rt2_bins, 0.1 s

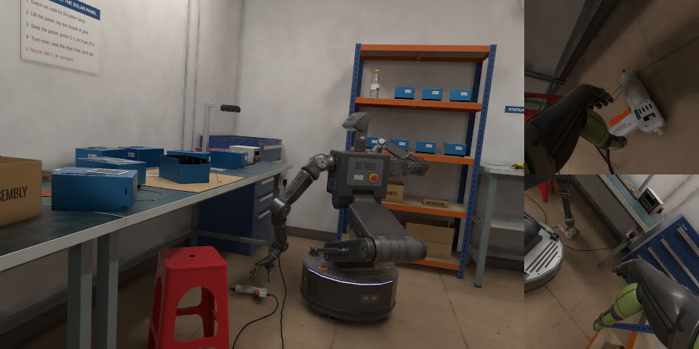R 418 -248 717, -1 0 -100, 17 99 0, 96, tips 15 -12 123, 21 106 124, 4 106 125, -13 107 122, -28 104 102. L 114 469 111, -28 4 -96, -13 -99 -1, 75, tips 15 -2 124, 21 -92 126, 4 -92 125, -12 -93 122, -27 -93 108. Base. Camera -1939 967 965, 97 -22 -12, -21 -98 7

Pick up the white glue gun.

0 128 128 128 128 128 128 0 128 128 128 128 128 128 128 128 128 128 128 128 128 128 128 123 129 113 128 128 128 56 128 128 128 128 128 128 128 128 128 128 128 128 128 128 128 128 128 128
